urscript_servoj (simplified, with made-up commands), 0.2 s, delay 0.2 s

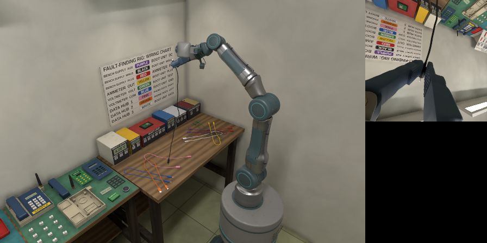R joints 8 -7 65 27 68 -13, 514 42 663, 80 32 -50, -25 95 21, 8. Torso joints 23. Base. Camera -355 1013 1087, 56 -66 -51, -77 -64 -1
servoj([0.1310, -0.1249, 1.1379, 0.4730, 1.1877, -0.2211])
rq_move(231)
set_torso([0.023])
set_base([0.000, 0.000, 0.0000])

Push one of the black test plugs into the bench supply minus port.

servoj([0.1310, -0.1256, 1.1394, 0.4737, 1.1867, -0.2211])
rq_move(235)
set_base([0.000, 0.000, 0.0002])
